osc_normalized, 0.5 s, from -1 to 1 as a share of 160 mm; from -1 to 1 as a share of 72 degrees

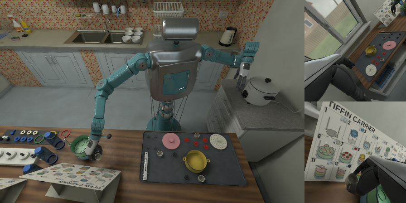R 450 -628 126, 14 11 -98, 58 -81 0, 17, tips 15 24 124, 16 69 126, 7 45 63. L 319 340 402, 0 0 -100, -88 48 0, 96, tips 15 12 123, 21 -106 124, 4 -106 125. Base. Camera 849 -374 991, -65 17 -74, 26 97 0

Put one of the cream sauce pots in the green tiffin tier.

[-0.305, -0.447, 0.269, -0.002, 0.000, -0.045, 0.96, 0.000, 0.000, 0.000, 0.000, 0.000, 0.000, 0.000, 0.000, 0.000, 0.000, 0.000, 0.000, 0.000, 0.000, 0.000, -1.00, 0.000, 0.000, 0.000, 0.000, 0.000, 0.000, 0.000, 0.000, 0.000, 0.000, 0.000, 0.000]
